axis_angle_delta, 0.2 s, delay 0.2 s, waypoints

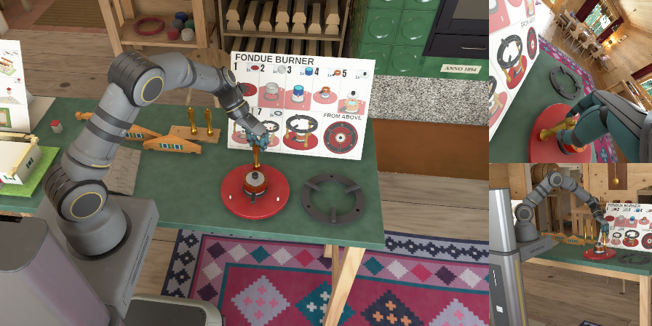R 408 -319 110, 0 -1 -100, -49 -87 0, 13, tips 12 21 105, 13 56 106, 5 37 55. Base. Camera -402 -422 936, 66 12 -74, 14 -99 -3

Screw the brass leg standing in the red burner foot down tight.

position: -0.1 0.2 -0.1; rotation: 0.01 0.01 1.00 44.7; gripper: 1.3; thumb: 0.0 0.1 0.0; index: 0.0 0.0 0.0; middle: 0.0 0.0 0.5
base: 0.1 0.0 0.0
